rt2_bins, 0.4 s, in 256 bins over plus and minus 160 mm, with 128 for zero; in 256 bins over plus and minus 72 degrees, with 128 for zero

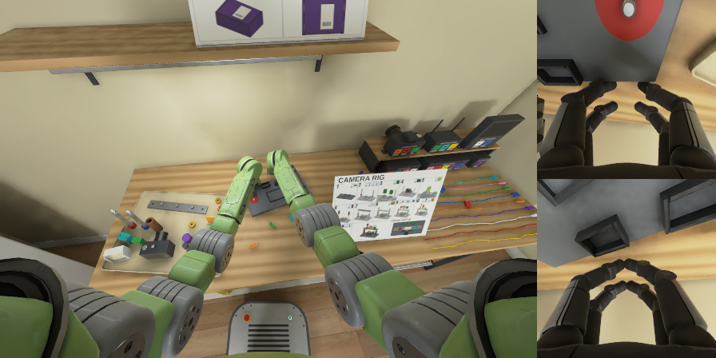R 743 -37 886, 54 0 -84, 0 100 0, 0, tips 18 -9 146, 18 4 146, -18 7 146, -18 -6 146. L 669 103 873, 41 13 -90, -34 94 -2, 29, tips 18 23 147, 18 -22 147, -18 -21 146, -18 21 147. Base. Head 0 52. Camera 113 1 1626, 61 0 -79, 0 -100 0

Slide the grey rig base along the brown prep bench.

0 121 125 124 128 128 128 255 128 128 128 128 128 128 128 128 128 128 128 128 126 127 128 128 128 128 228 128 127 128 128 128 128 128 128 128 128 128 128 128 128 128 128 128
